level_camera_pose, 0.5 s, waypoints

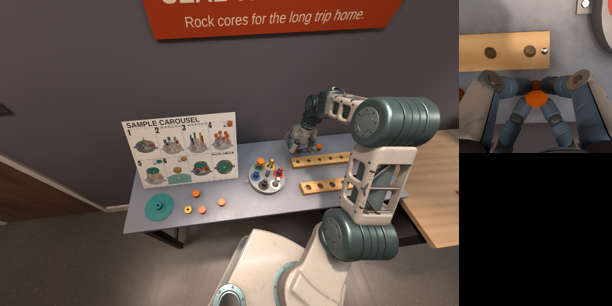R 311 654 479, 0 100 1, -76 0 65, 22, tips 0 -19 156, 21 0 157, 0 22 157, -20 0 157. Base. Head 31 55. Camera 714, 0 82 57, 100 0 0
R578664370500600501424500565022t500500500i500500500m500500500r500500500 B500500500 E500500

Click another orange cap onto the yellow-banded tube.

R555649356500600500434500575008t500523487i466500478m500465477r535500477 E498500
